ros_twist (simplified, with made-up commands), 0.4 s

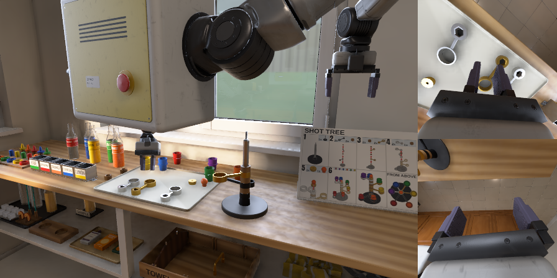R 398 -364 1238, 0 0 -100, 34 -94 0, 94. L 291 331 915, -29 -21 -93, -58 81 0, 28. Base. Camera -432 -508 1294, 78 58 -23, 59 -81 0

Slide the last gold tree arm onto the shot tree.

right_twist: {linear: {x: 0.000, y: 0.000, z: 0.000}, angular: {x: 0.00, y: 0.00, z: 0.00}}
right_gripper: {position: 0.094}
left_twist: {linear: {x: 0.026, y: 0.099, z: -0.126}, angular: {x: 0.08, y: -0.19, z: -0.86}}
left_gripper: {position: 0.028}
cmd_vel: {linear: {x: 0.000, y: 0.000}, angular: {z: 0.000}}
